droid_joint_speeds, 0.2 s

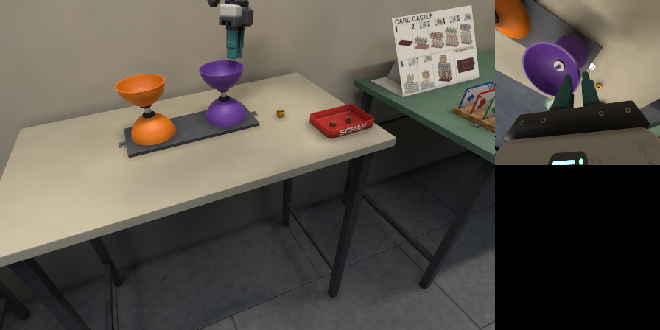R joints 39 73 -84 76 -95 92 -3, 852 61 188, -13 17 -98, 62 -75 -21, 20. Torso joints 547. Base. Camera 20 346 461, 74 -27 -61, -38 -93 -5

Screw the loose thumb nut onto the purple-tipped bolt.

[0.48, 0.05, -0.12, 0.64, -0.11, 0.05, 0.18, 0.55, 0.000, 0.000, 0.000, 0.00]
